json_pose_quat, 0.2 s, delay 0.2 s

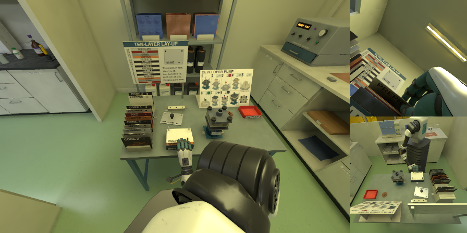R 266 -399 77, 69 -72 -8, 14 2 99, 3, tips 15 38 123, 21 57 125, 3 56 124, -12 54 121, -28 54 109. Base. Head -52 46. Camera 39 -68 706, 43 -55 -72, -78 -62 0
{"arm": {"position": [0.266, -0.399, 0.077], "rotation": [0.642, 0.666, 0.312, 0.216], "gripper": 0.003, "thumb": [0.015, 0.038, 0.123], "index": [0.021, 0.057, 0.125], "middle": [0.003, 0.056, 0.124], "ring": [-0.012, 0.054, 0.121], "little": [-0.028, 0.054, 0.109]}, "base": [0.000, 0.000, 0.000], "head": [-0.902, 0.799]}

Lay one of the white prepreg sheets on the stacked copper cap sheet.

{"arm": {"position": [0.241, -0.371, 0.077], "gripper": 0.005, "thumb": [0.015, 0.036, 0.124], "ring": [-0.012, 0.056, 0.121], "little": [-0.028, 0.057, 0.109]}}
